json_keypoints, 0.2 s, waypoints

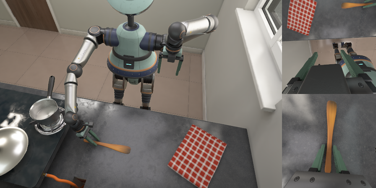R 633 -106 17, 13 49 -86, 99 -7 11, 27. L 358 252 404, 0 0 -100, 0 -100 0, 80. Camera 979 200 1014, -60 -8 -80, -16 99 3
{"right": {"points": [617.5, -163.8, 121.0, 609.6, -103.9, 14.6, 656.1, -107.2, 19.7]}, "left": {"points": [358.1, 251.6, 524.4, 358.2, 201.6, 404.4, 358.2, 301.6, 404.4]}}

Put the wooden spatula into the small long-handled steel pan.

{"right": {"points": [617.5, -163.8, 121.0, 623.1, -104.9, 16.1, 642.9, -106.3, 18.3]}}
